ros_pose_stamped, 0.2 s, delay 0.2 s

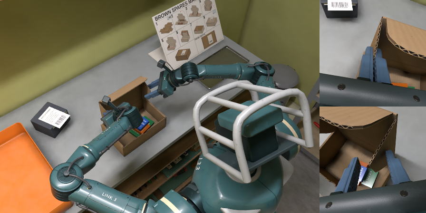R 548 -98 180, 56 53 -64, 68 -73 -1, 44. L 561 106 186, 77 6 -63, 9 -100 1, 2. Base. Camera -105 413 1131, 46 -41 -79, -65 -76 1
right_pose: {position: {x: 0.5482, y: -0.0980, z: 0.1803}, orientation: {x: -0.844, y: -0.331, z: -0.392, w: 0.158}}
right_gripper: {position: 0.0443}
left_pose: {position: {x: 0.5614, y: 0.1056, z: 0.1856}, orientation: {x: -0.903, y: -0.042, z: -0.428, w: 0.015}}
left_gripper: {position: 0.0022}
base: {forward: 0.0000, left: 0.0000, turn_left: 0.000}

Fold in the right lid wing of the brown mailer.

right_pose: {position: {x: 0.5455, y: -0.1035, z: 0.1778}, orientation: {x: -0.714, y: -0.518, z: -0.383, w: 0.274}}
right_gripper: {position: 0.0439}
left_pose: {position: {x: 0.5615, y: 0.1039, z: 0.1801}, orientation: {x: -0.909, y: -0.040, z: -0.415, w: 0.012}}
left_gripper: {position: 0.0000}
